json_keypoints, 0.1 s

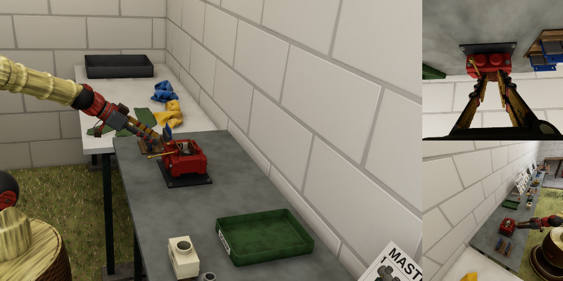R 483 -242 140, 51 -63 -59, 78 63 0, 26. Base. Camera -655 -839 757, 86 29 -43, 35 -93 7
{"arm": {"points": [422.6, -165.9, 210.9, 465.4, -256.1, 140.4, 501.6, -227.0, 140.4]}, "base": [0.0, 0.0, 0.000]}

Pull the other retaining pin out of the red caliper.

{"arm": {"points": [455.6, -178.8, 206.2, 497.6, -268.3, 134.3, 533.8, -239.1, 134.2]}}
